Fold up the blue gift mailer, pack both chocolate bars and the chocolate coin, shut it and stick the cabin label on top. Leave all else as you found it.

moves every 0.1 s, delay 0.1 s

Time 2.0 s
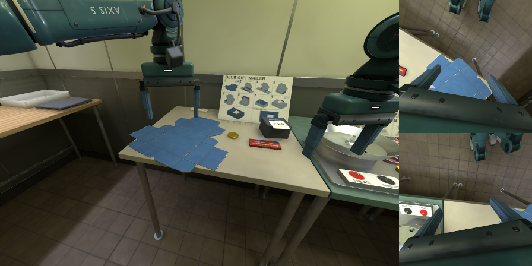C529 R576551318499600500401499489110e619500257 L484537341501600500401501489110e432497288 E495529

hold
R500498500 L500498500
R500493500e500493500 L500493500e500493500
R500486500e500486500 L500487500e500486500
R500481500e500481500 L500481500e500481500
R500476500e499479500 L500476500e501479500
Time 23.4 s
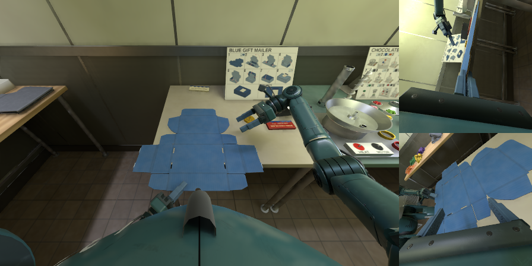C546 R543604365415552491515540590102e587584295 L488630312561500579500600500003e421606205 E500546

R507529514491511507500 L500507502
R501540515496505503500 L500508502
R498532511 L499508502
R499514504 L499508503
R500503501 L499507503
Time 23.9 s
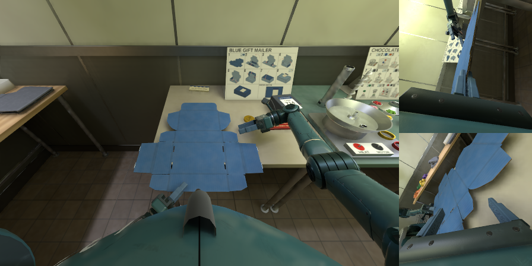C546 R545618371410543498523552582102e582580300 L488632313561498579501600502003e422607206 E500546

L500506502
hold
hold
hold
R487501500
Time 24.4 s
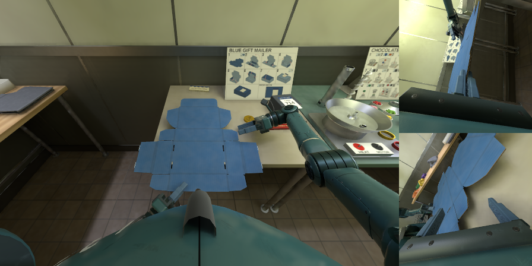C546 R545619371410544498523552582102e582580300 L488632313561498579501600502003e422607206 E500546

R474501500
R468501500
R468500500
R468500500500501500500
R470500500 L499504501496499501500
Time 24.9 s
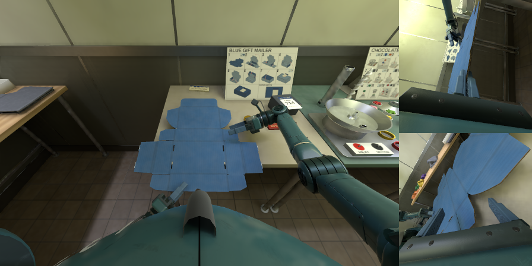C546 R531619371410544498523552582102e577586297 L488632313561498579501600502003e422607206 E500546

R480499501500500501500 L499500501490499501500
R491498501501498501500 L499495501484500501500
R496496502502498500500 L499492500481500501500
R496496502502498500497 L499490499480501501500
R496495502502498501500 L500489498481501501500
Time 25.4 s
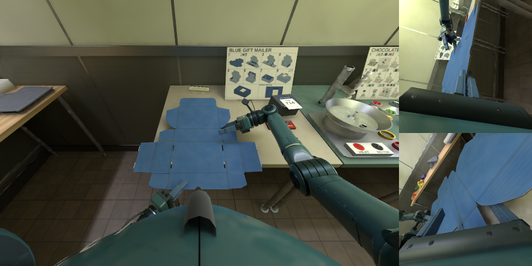C546 R523618371410543497522551583102e574586298 L488629313560514579501598482003e409604211 E500546

R497496501502498501500 L500489498480502501500e457484543
R498497501 L501491500476503500500e457481556
L500492502473503501500e461480565
L500494504471503502500e471481565
L500495505471503502500e482482560
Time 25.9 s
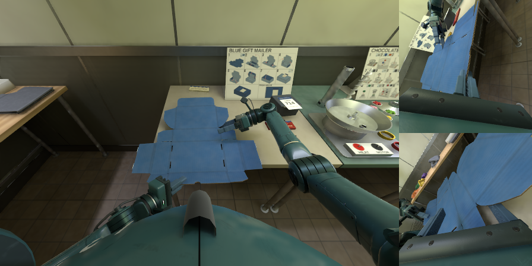C546 R522617372410543497520549585099e573586299 L487624314560544567502583444003e392597236 E500546

L501494506471502501500e491484554
L501495506471502501500
L501496508471502501500
L501496509471502501500
L501496509472501500500
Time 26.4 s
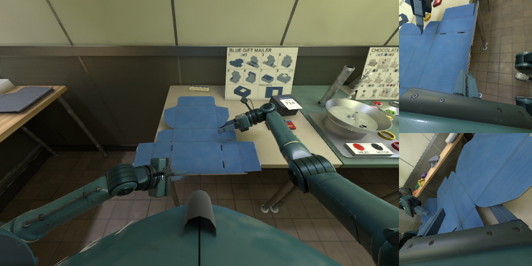C546 R522617372410543497520549585099e573586299 L487621318561572535502543410003e391591260 E500546

L501497509472501500500
L501498510471501501500
L501499510471501501500
L501501510472501501500
L501502509472501501500
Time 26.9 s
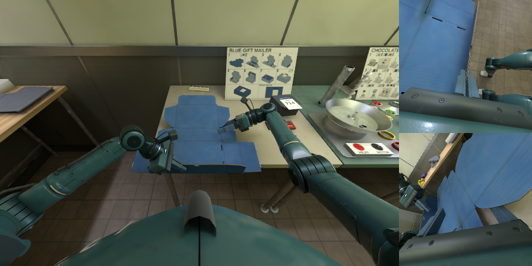C546 R522617372410543497520549585099e573586299 L487619323561579494502492400003e400589277 E500546

L501503509472501501500
L501504509472501501500
L501505509472501501500
L500506508473500501500
L500504505483500501500
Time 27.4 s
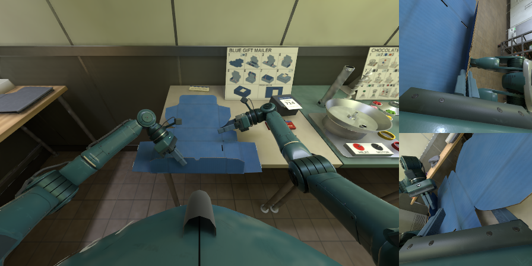C546 R522617372410543497520549585099e573586299 L487620329562565456501443418003e415588289 E500546

hold
hold
hold
R499489495507497504487 L502497497
R500478489513494508472 L504493495499499501500
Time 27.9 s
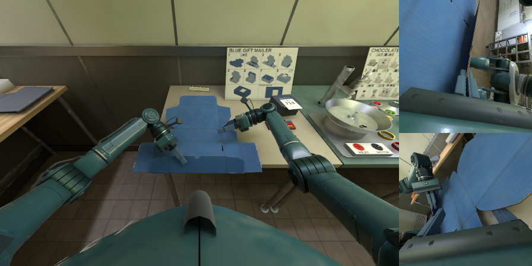C546 R522616371409542497519549585100e574587298 L487621329562560450501436423003e416588290 E500546

R501478485515493509500 L504494496499499501500
R501484485515494509470e509513486
R502490483515494508500
R502494480514494506472 L500500501
R501502478512494501500
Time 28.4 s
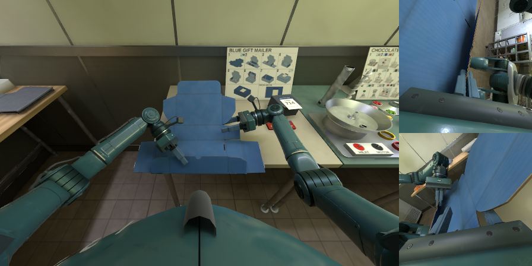C546 R523607364404528496504525597056e578594290 L488619327562560449500436423003e416588290 E500546

R500512479511494496476
R500520485510495491500
R500524493510497489479
R500517499508499492500
R499508503505500496500
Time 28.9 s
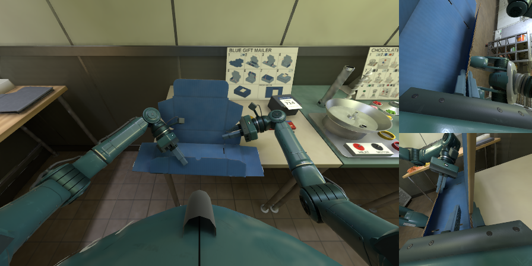C546 R523614357408539496498505600015e581598284 L488619327561560449501435424003e416588290 E500546

hold
R499502501
hold
hold
R500501502499499500487
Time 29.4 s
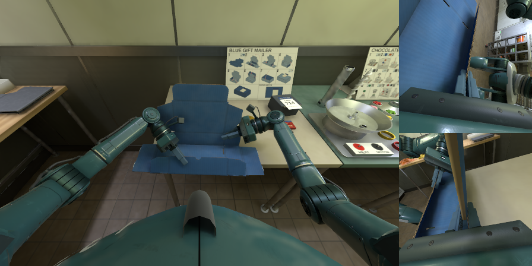C546 R523615358409541498498502600013e581598285 L488619328562560449501435424003e416588290 E500546

R500501504
R500501503500500500500
hold
hold
hold
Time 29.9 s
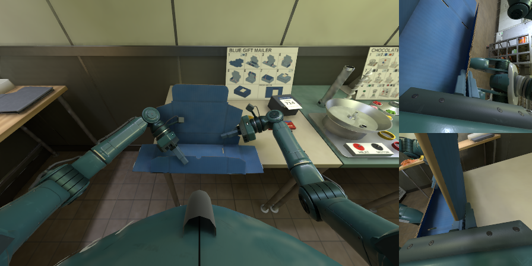C546 R523615359409540497498504600003e580597286 L489619328562561451502436423003e416588290 E500546

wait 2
L499498496509500499511
R501501501 L499496492519500499518
L499495490523500499500
L500497490524500499515
R500502499 L499501492524501500500e476499481
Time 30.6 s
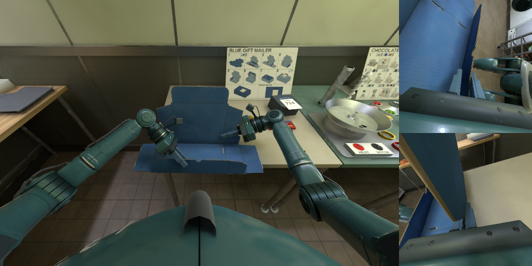C546 R523615359409541497498502600003e580597286 L489618325563572469502459409025e406589282 E500546

R500503499 L497503493524502500506
R500504498 L497505494524502500500
R500504498 L495501495523502500500
R500506498 L484483497514501500500
R500507497501499500500 L471466500505500501503
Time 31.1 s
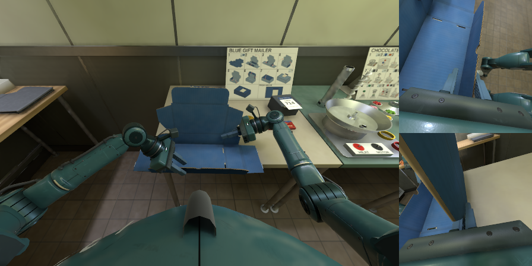C546 R523616359409541498498502600003e580597285 L486618321561579501500501400035e395587272 E500546

R500507493509499499500 L466467506502499502500
R499508489519500499500 L465478514503498504506
R500508487524500499500 L461490526506497508500
R500509488524499499500 L456498537509496511506
R500510489523499499500 L452502542510495512500
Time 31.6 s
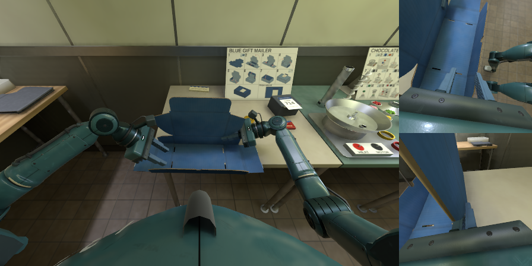C546 R523616355409539510499473596003e583604274 L467606329554584511503511401048e386577271 E500546

R500510490521499499500 L454502540510494512500
R500507497504500499500 L471501525507496508500
R500503506485500500500 L490501510
R500502510475499500500 L499501502
R500503511473499500500
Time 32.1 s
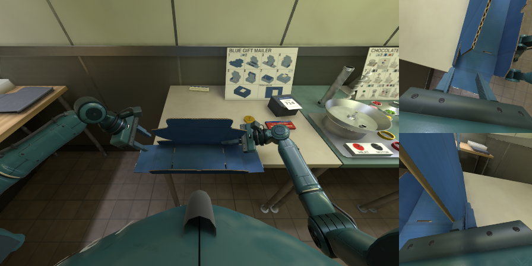C546 R523617354408538512498466594003e583604275 L451606342541588524507523403050e384574270 E500546

R500505511474500500500
R500506511474500499500
R500508511474500499500
R500509510475500499500
R500509505484501499500
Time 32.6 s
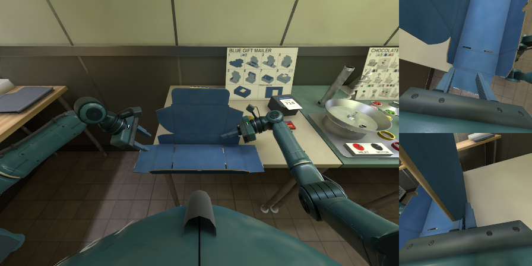C546 R523616360409540493497512599003e578593291 L451606342541588524507523403050e384574270 E500546

hold
hold
L503511520
L506522539499499499500
L510527538
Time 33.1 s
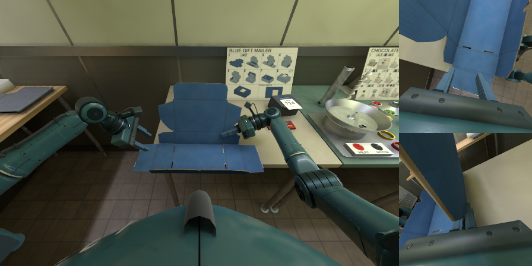C546 R523616362409539490498520598003e578592292 L452609348541588524507523403050e389577275 E500546

L512526526
L515524512
L517522500
R499507499 L517515483e498506493
L517510469498502499500
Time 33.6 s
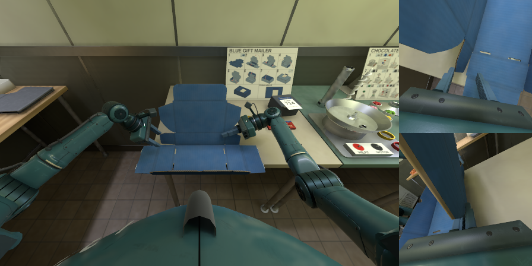C546 R525616361409540489498521598003e578592293 L457619357541587527510525404051e394581279 E500546

L522506466
L529504468
L537505474
L538506482
L532501496
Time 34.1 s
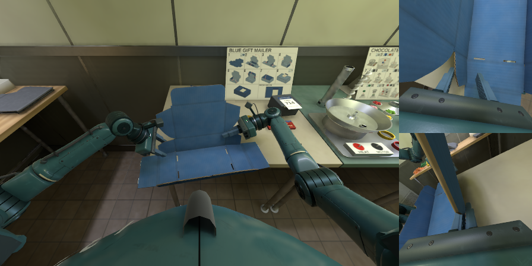C546 R524616361409538487495522598004e577591293 L468620344542587525509523403050e395584276 E500546

L531501503
L528501502
L522501499
hold
hold
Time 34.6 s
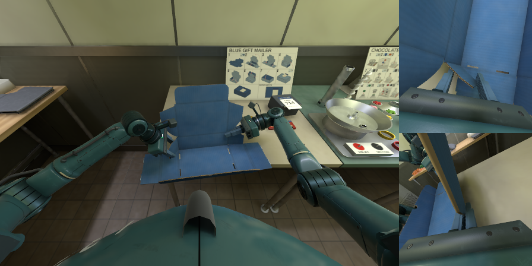C546 R527616361408539489497522598004e579591293 L474620345538589526512523403051e399585280 E500546

L510478494
L502458490500507496494e491484506
L497453488501508497500e486480503
R489511498500501496500 L493465482502511499483
L488481471502515501500
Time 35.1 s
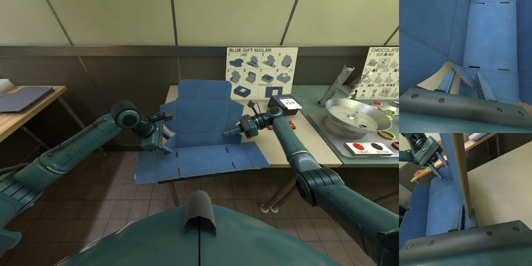C546 R525615361408536488495522598007e578591293 L472607340539589523507522403041e394579280 E500546

L484493460502519503479
L480500453502522505500
L478503451501523507490
L481506455501520507491
L484511460501518506484
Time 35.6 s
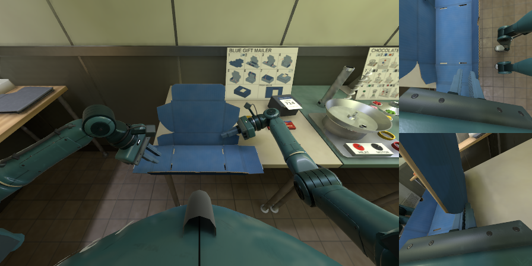C546 R523617361408538488496522597003e577592292 L463605318538592513472524407016e382573267 E500546

L490522473501513504500
L496532486500507502500
L502539498500503501500
L504538506
L503525516
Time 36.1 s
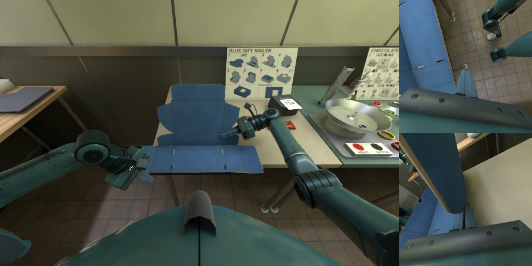C546 R523617361409539489497522597002e577592292 L460620309535593508457524413000e380576261 E500546

L501510525500501500500
L501500532501506501500
L502498534502512501500
L507498532503515501500
L513500529503517501500
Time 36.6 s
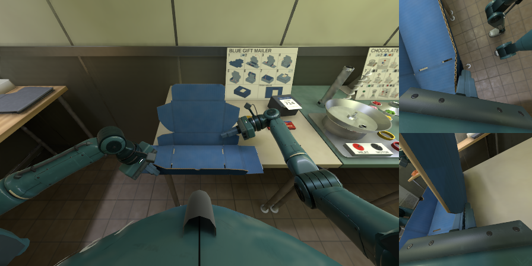C546 R523617361408538489498522597002e577592292 L461624323535594506446525419000e387580271 E500546

L522500523504518501500
L528500516504518501500
L531500505504517500500
L530501497503515500500
R500505500 L519501495502509500500
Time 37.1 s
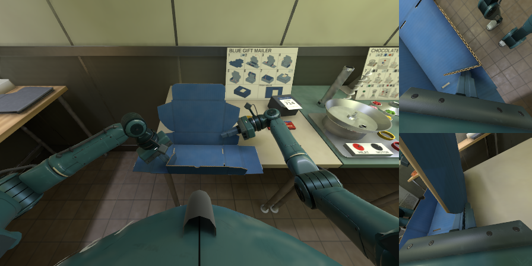C546 R523617361408539489498522598002e577592292 L474624331535594501423529443000e399583283 E500546

L507500498
L501500500
hold
hold
hold
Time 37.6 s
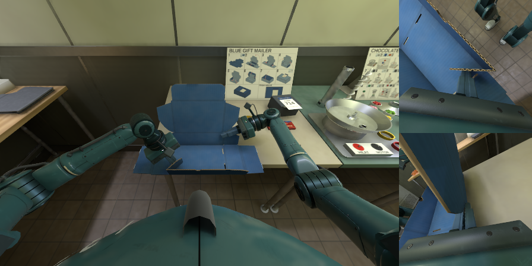C546 R523617361409539489498522598002e577592292 L478624330535594500420529447000e400583283 E500546

L500501501
hold
hold
hold
L491478504e492487505
L482456506501500500510
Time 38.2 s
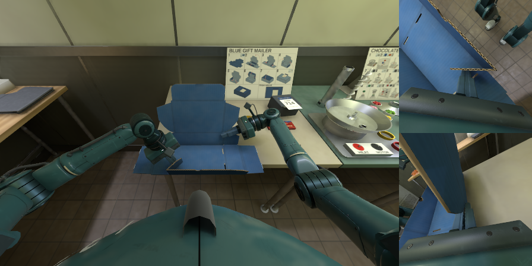C546 R523617361409539489498522598002e577592292 L477623330535594500420529447000e399581284 E500546

L478455504506497498507
L478470500511494495510
L479486496517490493500
L480496493521488492511
L482500491523488492500
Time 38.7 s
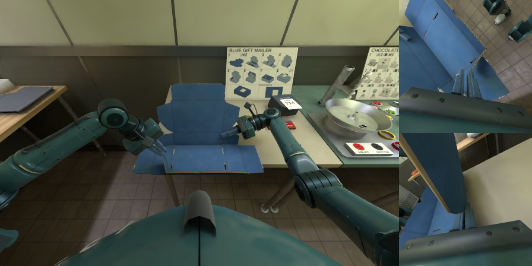C546 R523616361409539489498522598002e577592292 L466606330540589523429546446014e384574270 E500546

L482502491523488492505
L483502491522488492500
L484502491522488491506
L486502492520490492500
L488503493518491493500
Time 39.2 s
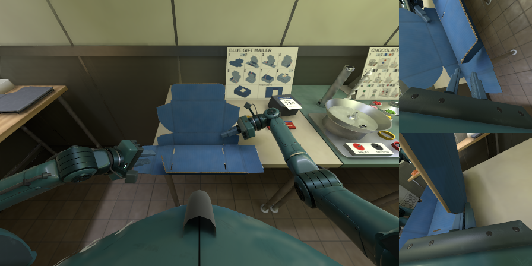C546 R523616361409539489498522598002e577592292 L456607325541564565449575458026e372565244 E500546

L490505494517491492505
L492508493517492491500
L492509493517492490503
L494511494515492491500
L497515495511494492500e535540449
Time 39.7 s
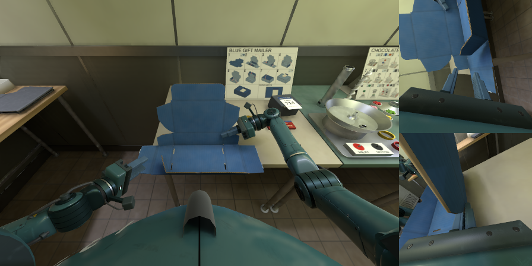C546 R523616361409539489498522598002e578592292 L451611321537534586468592478034e378577221 E500546

L499516496509496492500e541536454
L501515497508497491500
L502517496507498492500
L504520496505499492500
L506522496503499491500e581528473
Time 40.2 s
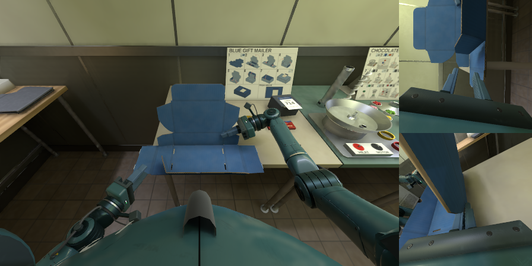C546 R523617361409539489498522598002e577592292 L451620319535514592484598491034e413598196 E500546

L508521497503500491500e563518489
L508520498504500491500e550513498
L507518498504500491500
L504511499503500494500
hold
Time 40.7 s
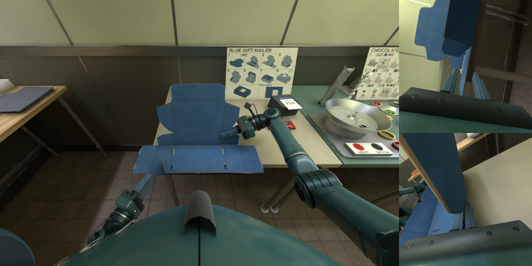C546 R523617361409539489498522598002e577592292 L455630317536502593500600498034e438604194 E500546

hold
L496491502497500505503
L492482502495500509500e459490496
L491478502495501510500e442484500
L491477502495501510503
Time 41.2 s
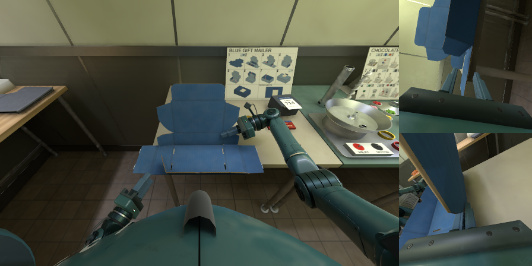C546 R523616361409539489498522598002e577592292 L453625317536508593493600494037e423600194 E500546

L492478503495500509500
L493480504494500508500e419463538
L493482505494500507500e433462543
L493485505493500507500e451464540
L494485509490499506500e459464546
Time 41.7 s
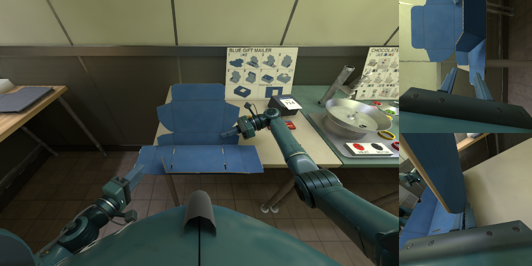C546 R523616361409539489498522598002e577592292 L448614319534524591477596483040e384581212 E500546

L495488516485499503503e463461559
L495492521481498501505e472463561
L495497524479496499500
L497502524478495496500
L499504526477495493500
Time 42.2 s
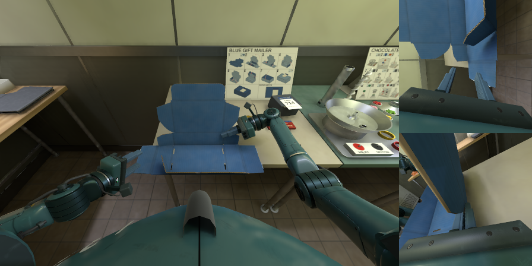C546 R523616361409539489498522598002e577592292 L445610329529552580476585454045e372568239 E500546

L501504529477495492505
L501504530476495492500
L502504529476495492500
L502503529476495491500
L502504529476495491504
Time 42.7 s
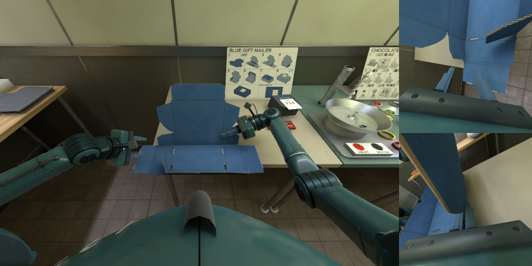C546 R523616361409539489498522598002e577592292 L446611344533577555494560420050e379574259 E500546

L503505529476495492500
L505507528477495493500
L512512521483496494500
L518518512489497496500
L521522505
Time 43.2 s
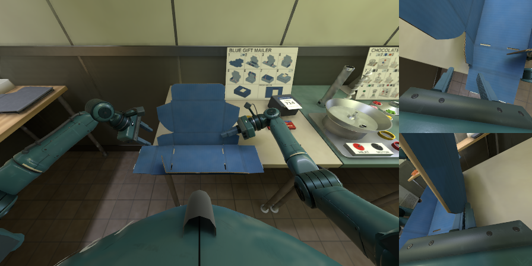C546 R523616361409539489498522598002e577592292 L450616357542587526506526404054e392580278 E500546

L521521501498499500500
L515515499
L506506500
hold
hold
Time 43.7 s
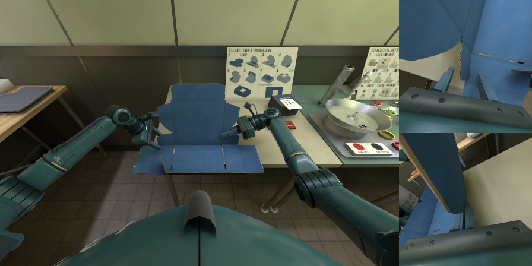C546 R523616361409539489498522598002e577592292 L457623357542588523508522403054e396583279 E500546

L501499490501500500500
L504496479501500500488
L508494477498500500500
L513493479496501500483e496496499
L518493483495501500500
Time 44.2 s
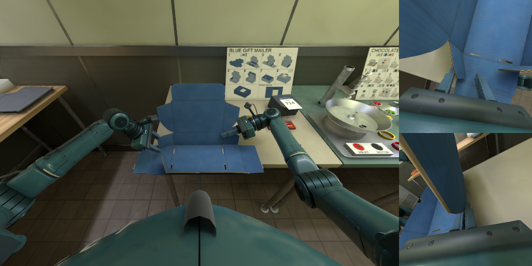C546 R523616361409539489498522598002e577592292 L460621349542588523508521403038e393583276 E500546

L521494486496501500500
L525496491497501500500
L527498495
L527500501
L524502506
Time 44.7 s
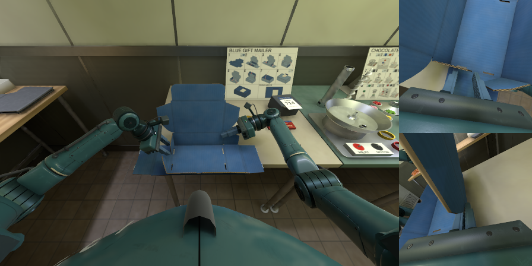C546 R523617361409539489497522598002e577592292 L472618344542589517506516402034e399585281 E500546

L515502505
hold
hold
hold
hold
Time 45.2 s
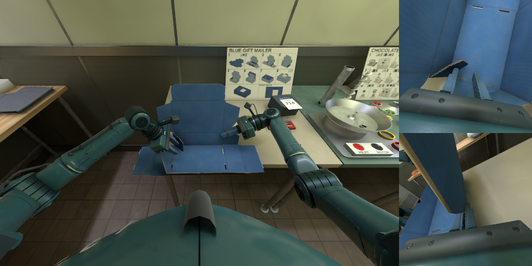C546 R523617361409539489497522598002e577592292 L477619345542589517506516402034e402585283 E500546

L493478498
L486457495501500500500
L482457492507502502500
L481473489512504504500
L480488487518505506500
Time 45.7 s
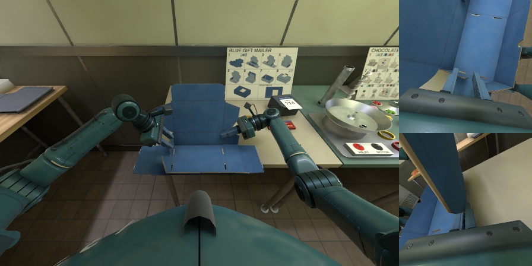C546 R523617361409539489498522598002e577592292 L471604342541589523504523403034e395580281 E500546

L480498485522506508500
L481503484524507509500
L482504485524507508500
L482504485523507508500e472484461
L481504484523507508500
